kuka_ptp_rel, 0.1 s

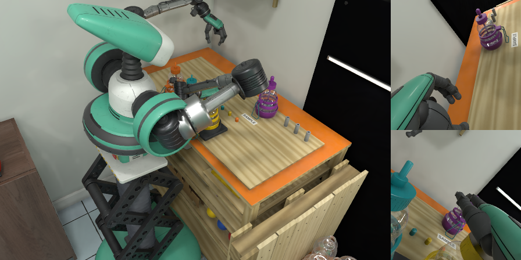R joints 118 12 -118 132 36 -95 128, 406 28 1010, 47 0 -88, 88 1 47, 30, tips 55 104 75, 27 143 97, 4 153 102, -17 145 98, -40 123 86. L joints 112 47 -106 53 129 -69 -49, 629 327 1096, 0 0 -100, -64 77 0, 40, tips 15 -19 124, 23 -74 125, 6 -74 125, -10 -40 66, -21 -39 59. Torso joints 283. Base. Camera -330 -858 1848, 44 61 -66, 82 -57 2

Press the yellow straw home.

R: PTP_REL {A1 0.01, A2 0.02, A3 0.01, A4 0.05, A5 0.00, A6 -0.02, A7 0.01}
L: PTP_REL {A1 0.04, A2 0.04, A3 -0.01, A4 0.10, A5 -0.03, A6 0.02, A7 0.05}
L: GRIP(40.0)
